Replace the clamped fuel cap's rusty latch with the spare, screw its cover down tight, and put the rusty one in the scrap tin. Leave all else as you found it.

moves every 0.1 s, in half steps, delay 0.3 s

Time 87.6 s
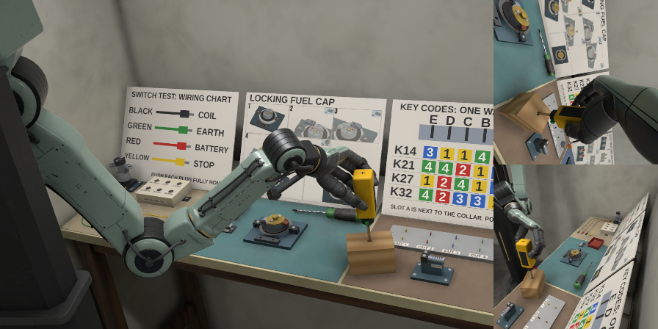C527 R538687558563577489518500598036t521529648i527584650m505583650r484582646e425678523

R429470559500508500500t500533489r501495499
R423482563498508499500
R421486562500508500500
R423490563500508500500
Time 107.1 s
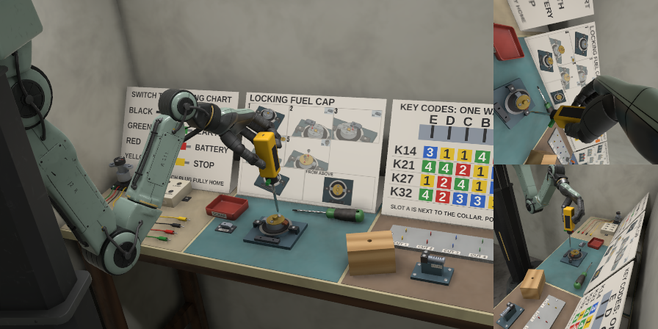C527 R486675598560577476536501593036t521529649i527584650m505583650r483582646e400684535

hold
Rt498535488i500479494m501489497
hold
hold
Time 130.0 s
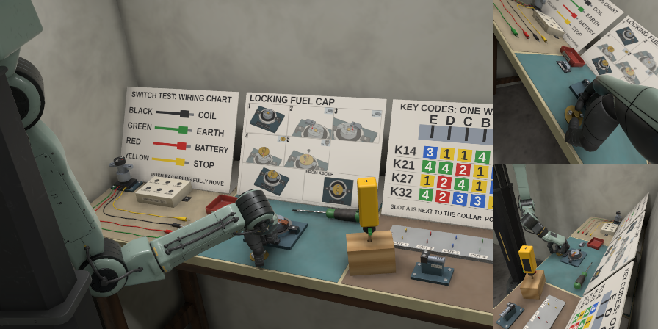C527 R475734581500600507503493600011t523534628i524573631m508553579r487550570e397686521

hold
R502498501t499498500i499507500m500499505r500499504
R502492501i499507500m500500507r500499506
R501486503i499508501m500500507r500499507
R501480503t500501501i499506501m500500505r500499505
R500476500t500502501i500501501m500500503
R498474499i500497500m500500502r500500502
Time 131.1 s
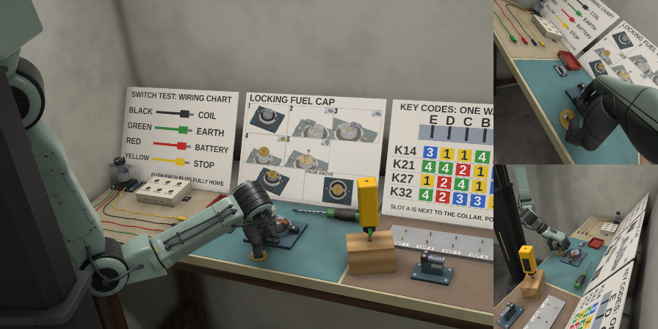C527 R475728582500600507503493600013t522534629i523580631m508553589r487548579e398686522

R535482535497528486500
R537480536496530485500
R536478537496530483500
R538480538498530484500
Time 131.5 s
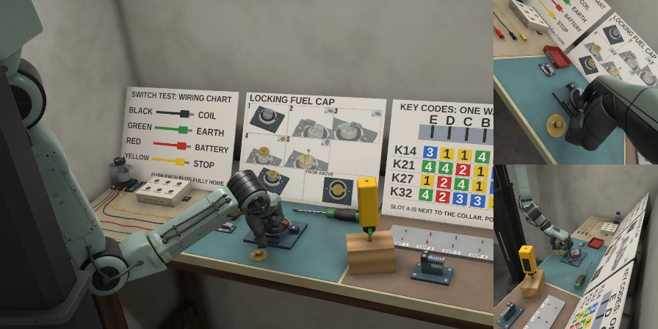C527 R480725586506600505515494599012t522535629i523579631m508553589r487549580e397686522

R537482536498530484500
R535484535496528483500
R527496529497522486500
R516516518499512491500
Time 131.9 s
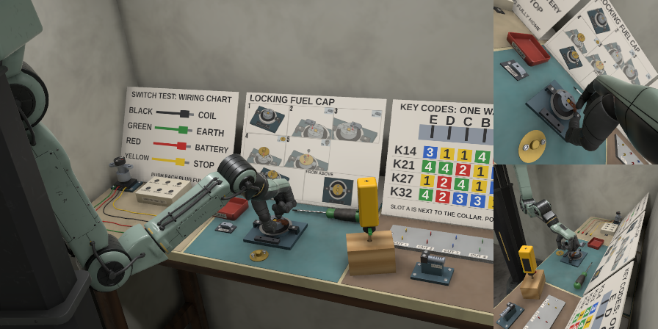C527 R490720595519598499539494592012t522535629i523578631m508553589r487549580e398686525

R507524505
R502512501501502498500
hold
hold
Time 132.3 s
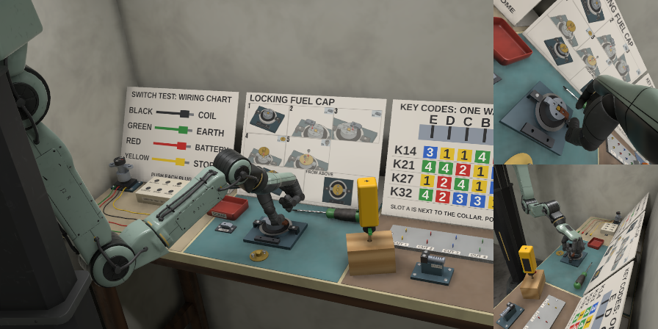C527 R495721600526596494551492586012t522535629i523578631m508553589r487549580e399685528

hold
hold
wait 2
R498514499
R497528501t500502499i500497499r500500499
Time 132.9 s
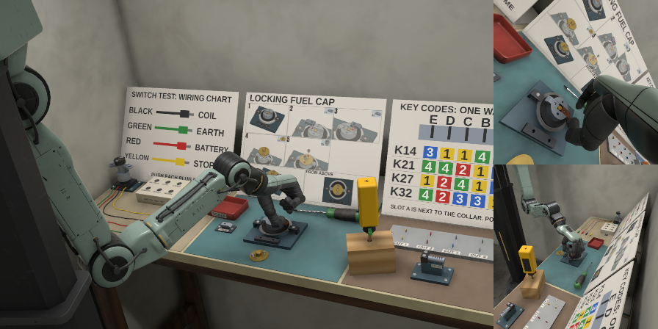C527 R495722600526596494551491585012t522535629i523578631m508553589r487549580e399685527

R497530501t500501500i500498500r500499500
R500522500t500501499i500498499
R500512500t500505498i501495498m500500498r500500498
Rt500499500i500499500m500500501r500501500
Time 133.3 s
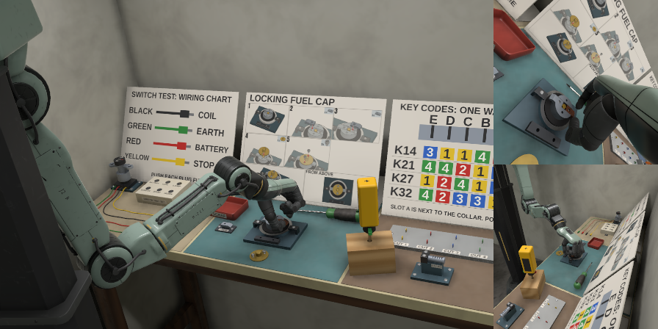C527 R495725600526596494551491585011t522535629i523578631m508553589r487549580e398685527

Rt500502500i500497500m500500499r500501499
Rt500498501i500502501m500500502r500500501
Rt500500501i500499501
Rt500503501i500496501
Rr500500501
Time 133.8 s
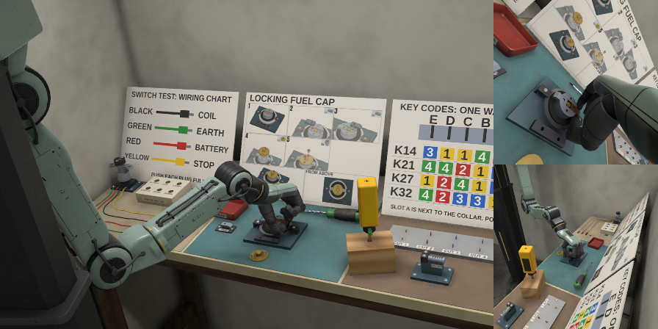C527 R495728600526596494551491585007t522537628i524574630m508552589r487549579e398685527

Rt500504500i501495500
Rt500500499i500499500
Rt500501499i500498499m500500499r500500499
Rt500502499i500497498m500499496r500500496
Ri501497498
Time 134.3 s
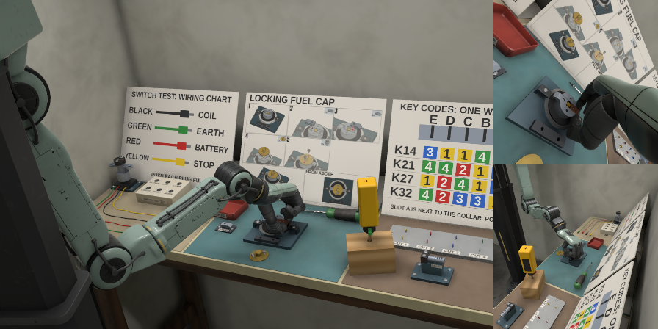C527 R495728600526596494551491585003t522540629i524571631m508552590r487548580e398685527

Rt501503499i501496498m500500496r500500496
Rm500500496r500500497
Rt500503499m500500496r500500497
R500498500i500497499m500500496r500501497
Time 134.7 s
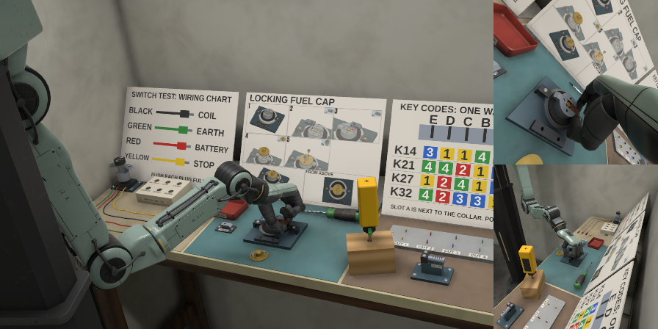C527 R495728600526596494551491585002t522540629i524570631m508552587r487549577e398685527

R500490500r500501497
R497480501m500501498r500501498
R490470509498494499500
R480466522498486499500
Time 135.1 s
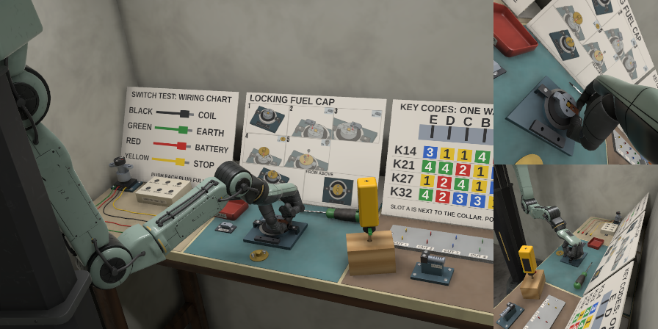C527 R495728600526596494551491585002t522540629i524569630m508552582r487549573e398685527

R462476538497478497500
R448488550495470496500
R443494556495464496500
R442494558497464497500
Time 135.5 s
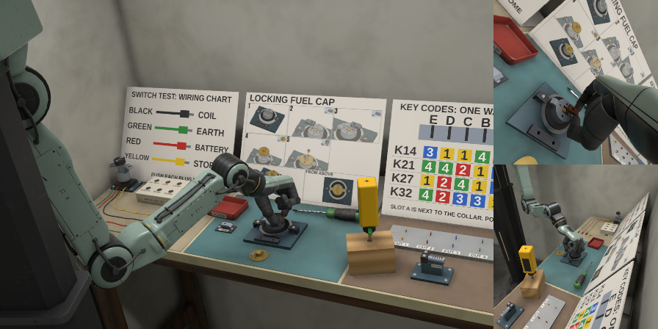C527 R493723601527596494548492587002t522540629i524569631m508553580r487550571e398685527

R442494558497464497500
R442494558497464497500
R442494558497466497500
R441496555496466498500
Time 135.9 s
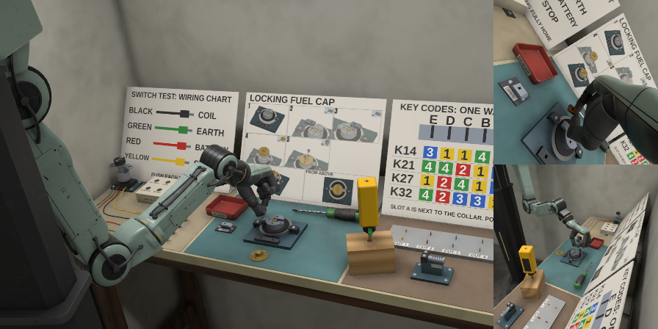C527 R480720614532595499523494597002t522540629i524569631m508553580r487550571e397685529

R443496556495464496500
R443494556497464497500
R446500555496466498500
R451508548496470498500
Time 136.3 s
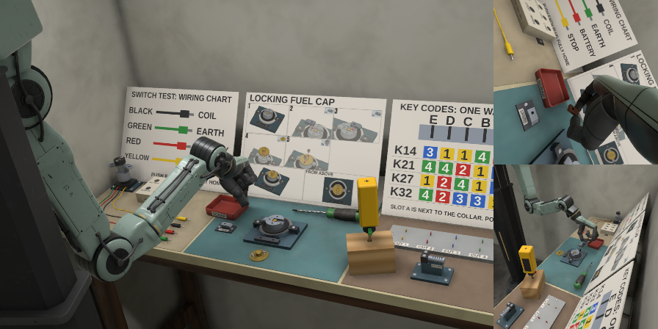C527 R469719625535594504500496600002t522540629i524569631m508553580r487550571e397685532

R469520532498480499500
R486532513500490500500
R497524503
hold
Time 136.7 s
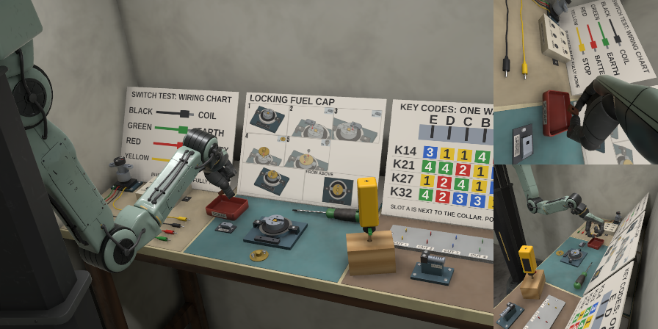C527 R457719638536593510474500597002t522540629i524569631m508553580r487550571e399684538

R501500498
hold
hold
R500514500
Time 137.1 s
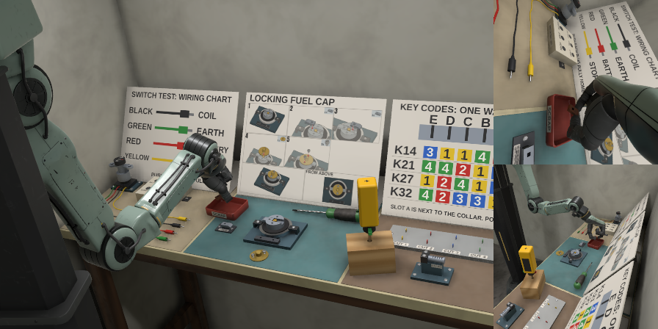C527 R454723641535593512467501595002t522540629i524569631m508553580r487550571e399684538

R501530498
R501534498
R500528500
R500524500
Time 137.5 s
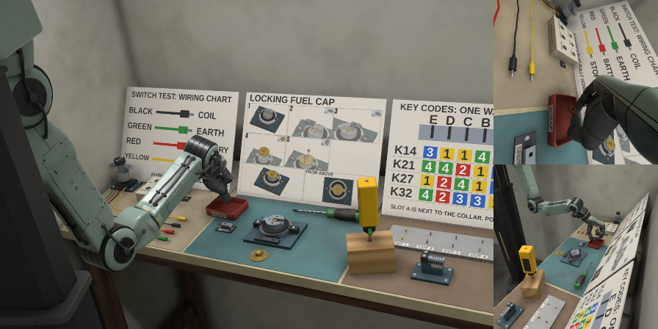C527 R454725641535593512467501595002t522540629i524569631m508553580r487550571e398684538

R500522500
R500512500t501503499m500500499r500501499
hold
hold
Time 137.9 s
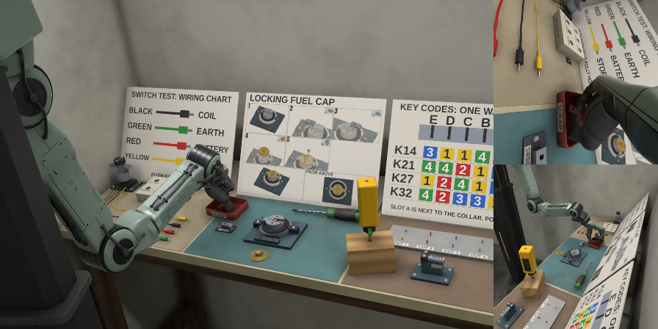C527 R454732641535593512467501595002t522540629i524569631m508553580r487550571e398684537

Rt500502499i500499499
Rt499500500i500499500m500500501r500499501
R500500500t500499500i500501500
Rt500499500
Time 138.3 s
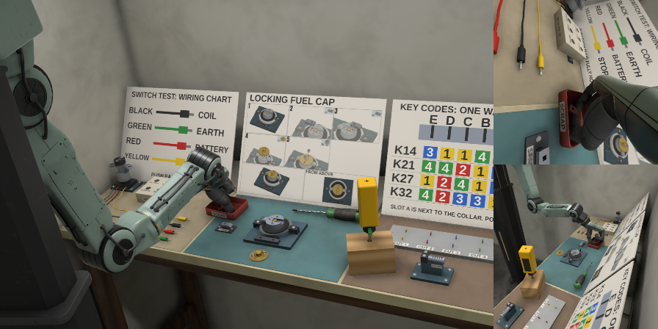C527 R454733641535593512467500595002t522540629i524569631m508553579r487551570e398684537

Rt500499500i500501500
Rt500498500i500502500
hold
Ri500502500
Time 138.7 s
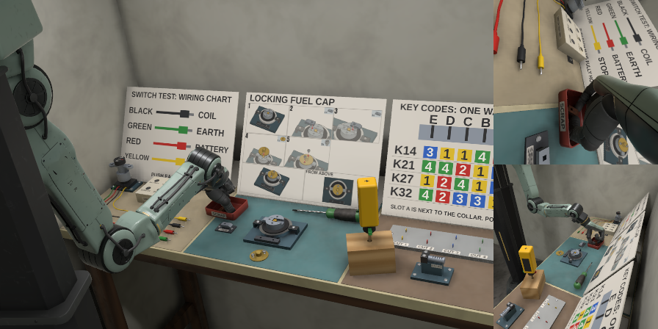C527 R454733641535593512467500595004t522539629i524570631m508553580r487550571e398684537

hold
hold
Rt500498500i499503500
hold
hold
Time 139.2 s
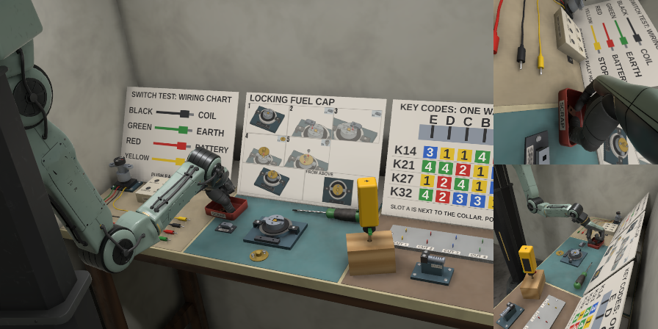C527 R454733641535593512467500595007t522537629i524573631m508553580r487550571e398684537

Rt501498500
hold
Rt501497501
Rt500497501
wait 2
R500496500t500494501i499507500m500499504r500499504
R500488500m500500507r500499506
R500476500t500494501i499507500m500500507r500499506
R500470500t500498500i500503500m499500506r500500505
R500468500t500502499i500498499r500500503
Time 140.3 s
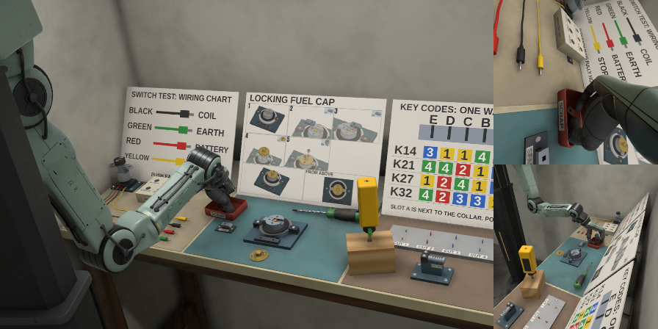C527 R454732641535593512468500595010t523535629i524575630m508553581r487549572e398684537

R501468498500502500500t500508497i501491497m500500499r500500499
R501480494502508501500t500503500i500498500m500501500r500500501
R502494486501516503500t500503500i500498500r500500501
R502498475503524503500t501507498i501494498m500500498r500500498
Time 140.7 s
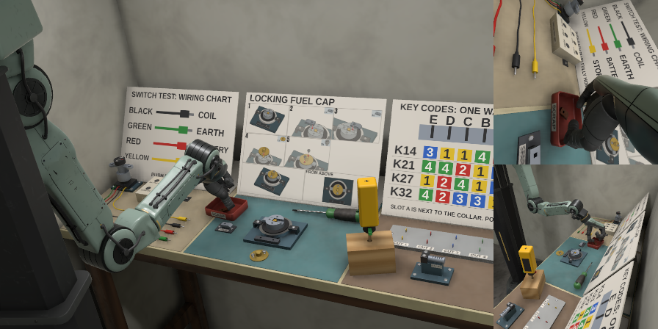C527 R454727640535593512467500595017t523531629i523581630m508552589r487549579e398684538

R505498469505530504500t500499500i500501501m500500501r500500501
R504500465505534504500r500500501
R504498465503534503500t499496502m500500502
R503498467503534503500
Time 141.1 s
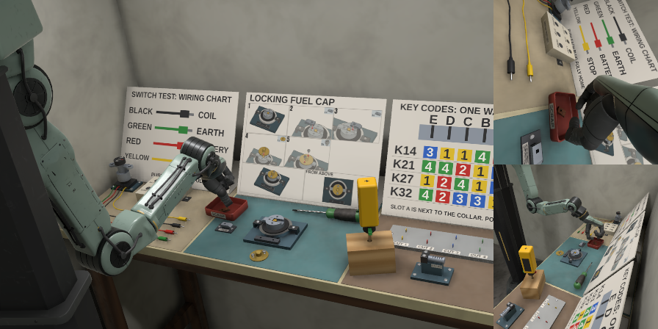C527 R454724637535593509479498598008t523537628i524575629m508553588r487549579e396685535

R503500467503534503500
R504500465503534503500
R504498465503534503500
R504498465505534504500
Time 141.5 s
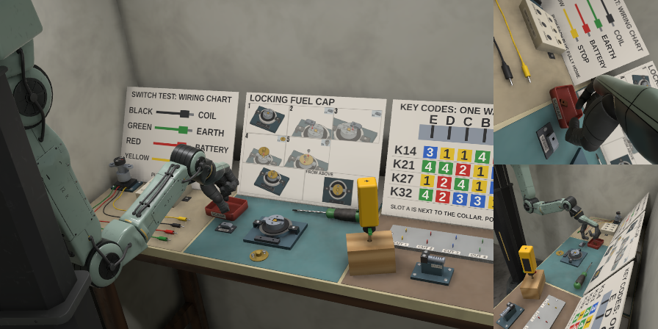C527 R455724630533594504501496600011t522535629i524578630m508553589r487549580e391686528

R504500465505534504500
R503502467503532503500
R504504471501530503500
R502516479501520503500
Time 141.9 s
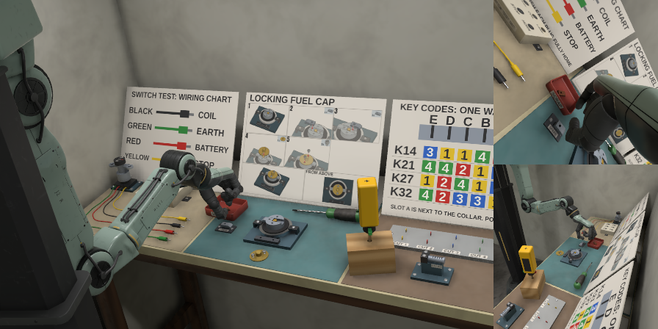C527 R456723622530595498528493596011t522535629i524578630m508553590r487549580e387687522

R502528490500510500500
R502522496
hold
hold
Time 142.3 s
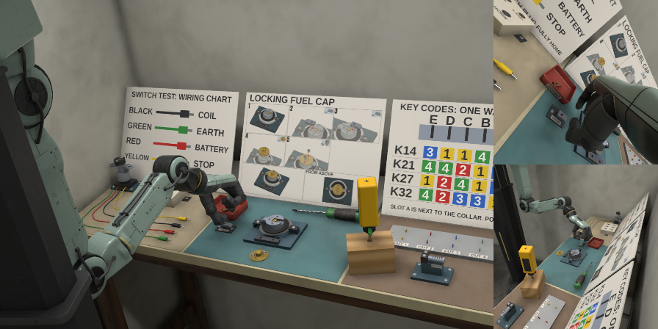C527 R457725615526596494550491586011t522535629i524578630m508553590r487549580e384687519

hold
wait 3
R500514500502500501500t500501500i500499500
R500528500t500504499i500497499m500500499r500500499
R500530500t500501500i500499500m500499500r500499500
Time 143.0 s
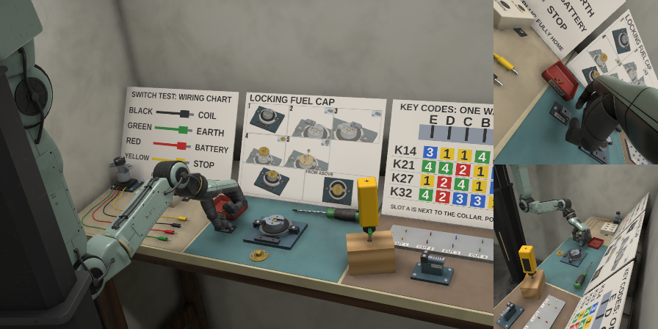C527 R457728614527596493552492585011t522535629i524578630m508553590r487549580e384687518

R500522500t500503499i500497499m500500499r500500499
R498512499t501505498i501495498m500500496r500500496
Rt500499500i500500501m500500501r500500501
Rm500500502r500500502
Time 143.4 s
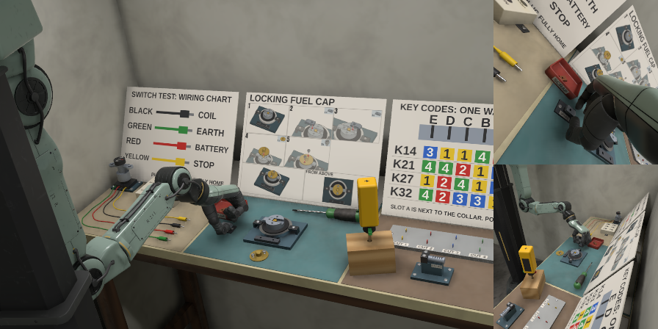C527 R457732614526596494552491585008t522537628i524576630m508552589r487548579e384687518

hold
Rt500499501i500498500
Rt500503501i500495500
Rt500504501
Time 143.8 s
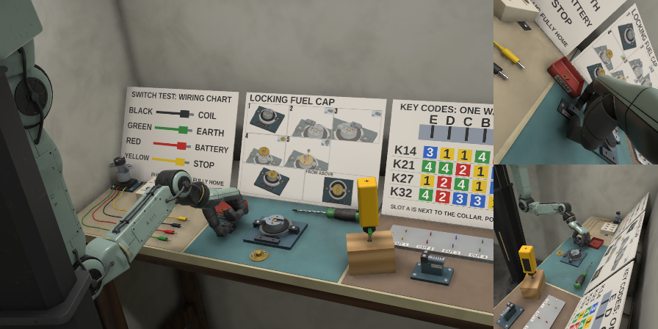C527 R457734614526596494552491585006t522538628i524575630m508552589r487548579e384687517

Ri501495500
Rt500503500i500495500
Rt500499499i500498499r500500499
Rt501501498i501498498m500500497r500500497
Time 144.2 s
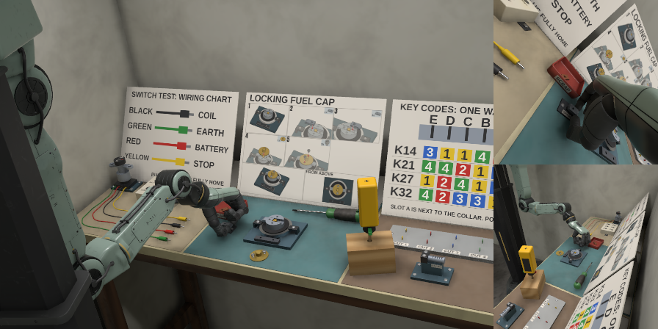C527 R457733614526596494552491585003t522540628i524572631m508552589r487548580e384687517

Rm500500496r500500496
Rt501504499i501497499r500500496
Rm500500496r500500497
Rm500500496r500500497
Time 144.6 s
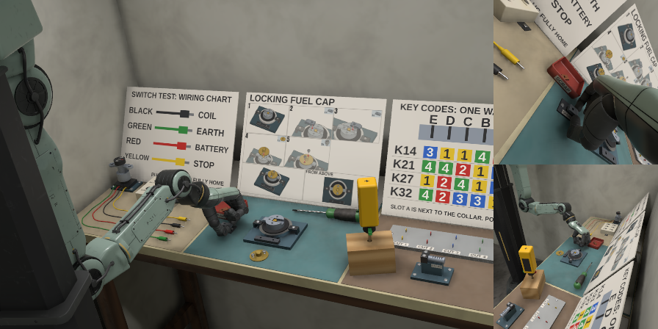C527 R457733614526596494552491585002t522540628i524570630m508552589r487548579e384687517

Rm500500496r500500497
hold
R500500500m500501497r500501498
R500490500
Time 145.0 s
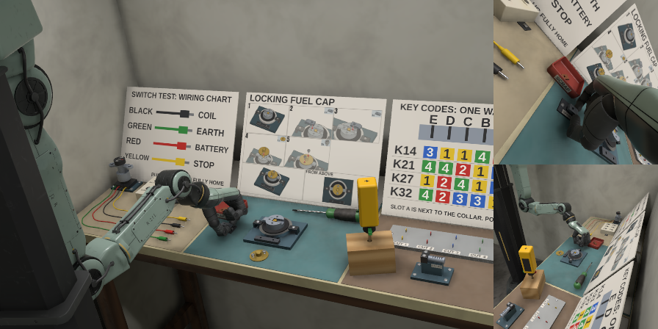C527 R457734614526596494552491585001t523541628i525570630m508552583r487549574e384687517

R503474499
R510452498t500502500i500497499r500501499
R523440492t500501500m500500501r500501500
R554454480501500503500i500498499m500500502r500500501
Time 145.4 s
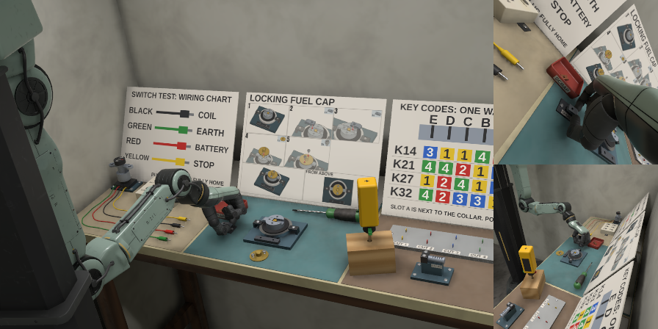C527 R457732614526596494552491585002t523541628i525570631m508553579r487549571e384687517

R586474467502500505500t500502499r500500502
R602488461503500508500m500500502
R602492461504500506500t500503499i500497499
R597498461502500505500m500499500
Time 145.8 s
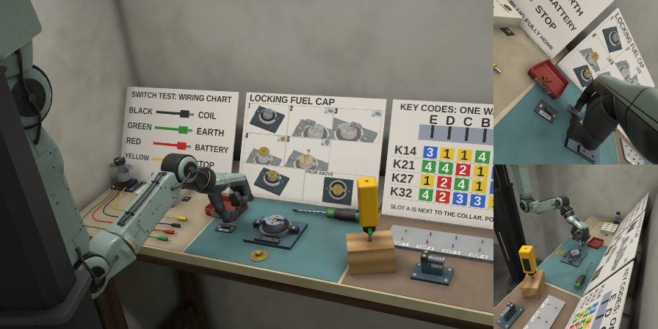C527 R465722611525597495552491585002t522540629i524570631m508553580r487550571e386687520

R588506464t501504499m500500499r500500499
R563516475501502503500i501496499m500500498r500500498
R535524485
R514516493i501496498
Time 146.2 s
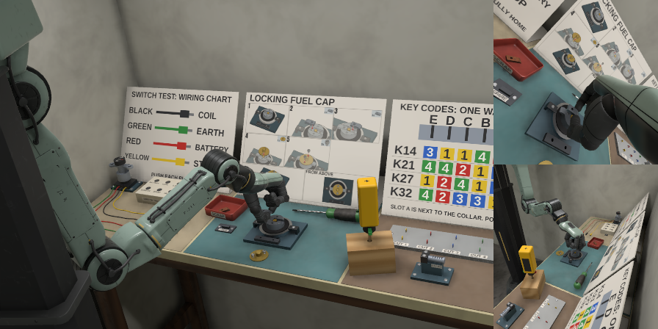C527 R487721603520598497552492585002t522540629i524570631m508553581r487550572e395686526

hold
Rt500503499i500497498
Rt500502499m500500501r500500501
hold
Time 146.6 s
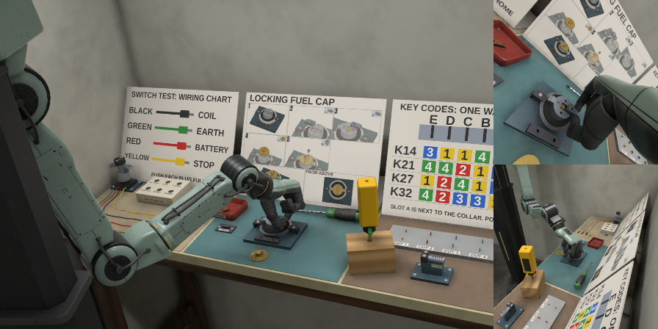C527 R494725600518598498552492585002t523541629i525569631m508553580r487550571e400685528

Rm500500502r500500502
R500500500
hold
hold
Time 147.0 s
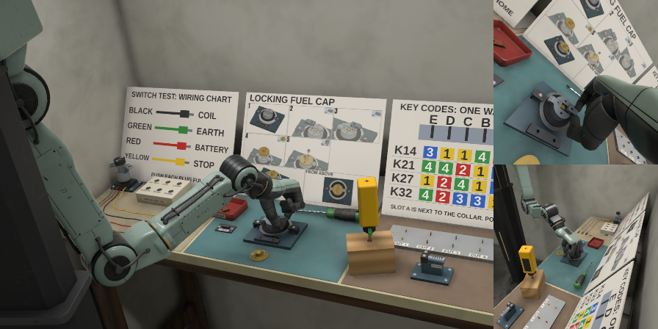C527 R494724600519598498552492585002t522540629i524569631m508553581r487550572e400685528

R501502503501500503500
R503506503
R502506501499500502500
R500506500
hold
R500502500
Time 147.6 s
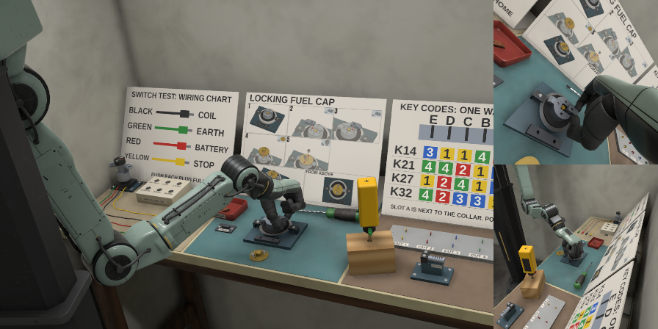C527 R495725600518598498553492585002t522540629i524569631m508553582r487550573e401685528

hold
R498502499
hold
R499500497
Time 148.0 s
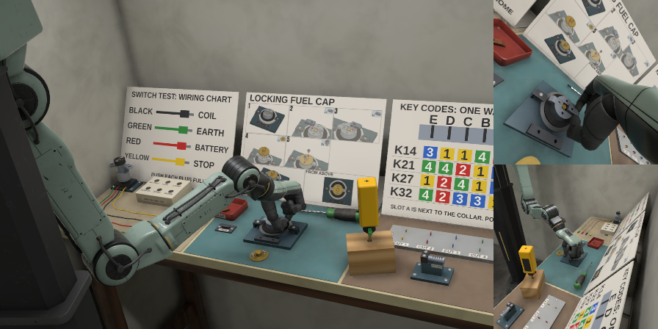C527 R495726600517598498553493585002t522540629i524569631m508553582r487550573e401685528

R501500498
R500502500
hold
R500504500
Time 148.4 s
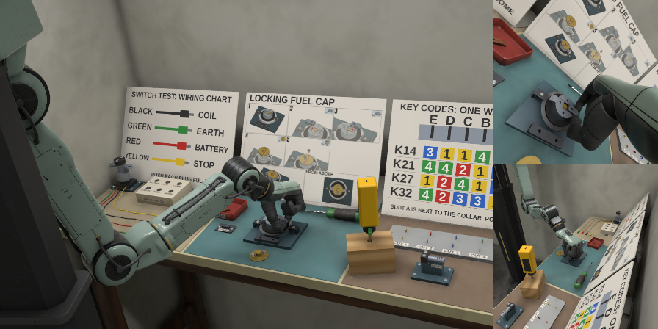C527 R494726600517598498553493585002t522540629i524569631m508553582r487550573e401685528

R500506500
hold
R500502500
hold
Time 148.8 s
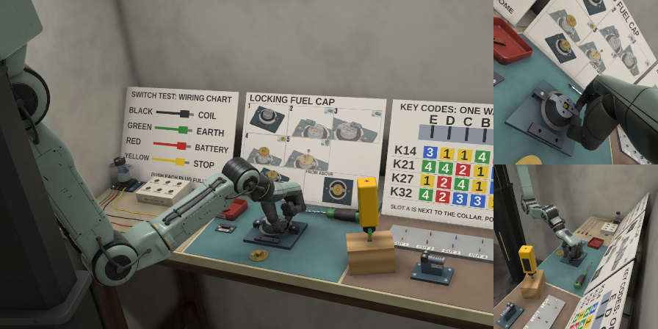C527 R494727600517598498553493585002t522540629i524569631m508553582r487550573e401685528

hold
hold
hold
Rt500502499i500499499
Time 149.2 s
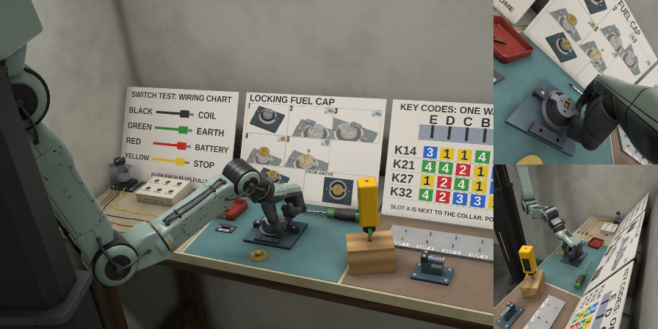C527 R494728600517598498553493585002t522540629i524569631m508553582r487550573e401685528

Rt499500500i500499500
Rt500499500i500501500
hold
Rt501499500i500501500
Rt500498500i500501500
Rt500495500i499504499
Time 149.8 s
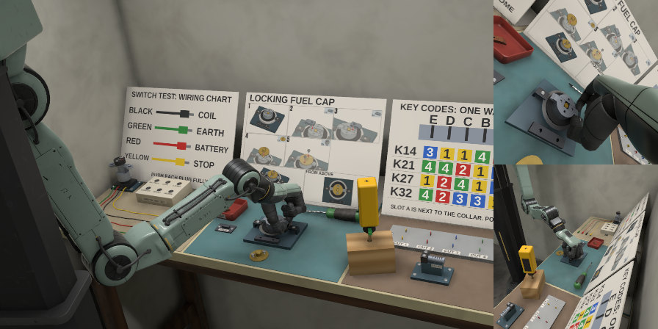C527 R494728600517598498553493585004t522539629i524570631m508553582r487550573e401685528

Rt500497500
Rt500499500i500504500m500500503r500499503
Rt500502500m500499506r500499505
Ri500501500m500500506r500499505
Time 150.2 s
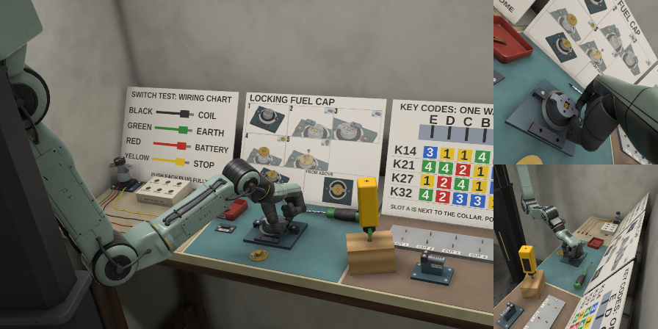C527 R495728600517598498553493585008t522536629i524573630m508553582r487550573e401685528

Rm500500504r500499504
Rm500500502
hold
Rm500500501
